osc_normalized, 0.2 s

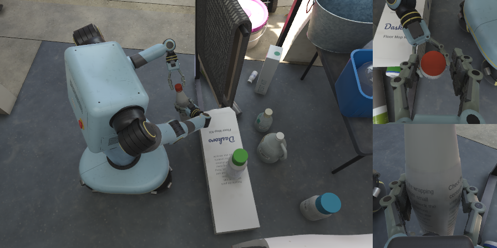R 431 127 276, -16 91 -39, 99 15 -5, 73. L 429 150 414, -19 -77 -60, -95 30 -8, 53. Camera 117 -644 1773, 17 38 -91, 88 -46 -3

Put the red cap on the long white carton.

[0.000, 0.000, 0.000, 0.000, 0.000, 0.000, -0.22, 0.014, -0.005, -0.010, 0.000, 0.003, -0.004, 0.75]
